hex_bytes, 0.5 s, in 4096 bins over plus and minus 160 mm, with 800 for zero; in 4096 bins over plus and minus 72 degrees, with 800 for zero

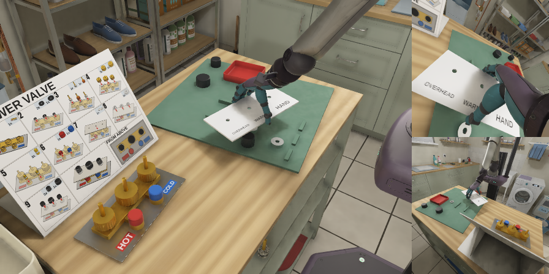R 132 623 862, -6 100 -5, -62 0 78, 96, tips 15 -21 118, 21 115 120, 4 115 121, -12 115 117, -28 104 102. Base. Camera 1577, 0 64 77, 100 0 0

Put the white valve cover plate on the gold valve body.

E037FE7CD8108077470007F47FE8008037F680C8008008007F67F380C800800800800800800
